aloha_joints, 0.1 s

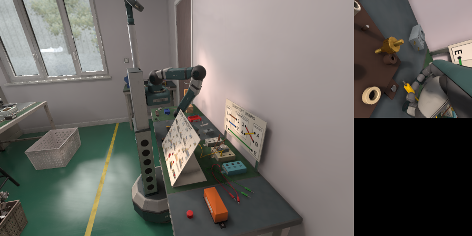R joints 45 76 137 -77 -37, 274 -223 799, -11 -40 -91, 96 -27 0, 1, tips 18 34 105, 19 55 108, 6 44 63. Torso joints 782. Base. Camera -170 -1275 1491, 26 88 -40, 95 -30 -4
[0.778, 1.329, 2.397, -1.346, -0.652, 0.01, 0.018, 0.034, 0.105, 0.019, 0.055, 0.108, 0.006, 0.044, 0.063, 0.782, 0.000, 0.000, 0.000]

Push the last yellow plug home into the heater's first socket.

[0.779, 1.334, 2.394, -1.344, -0.656, 0.00, 0.018, 0.035, 0.105, 0.019, 0.051, 0.106, 0.006, 0.044, 0.063, 0.782, 0.000, 0.000, 0.000]
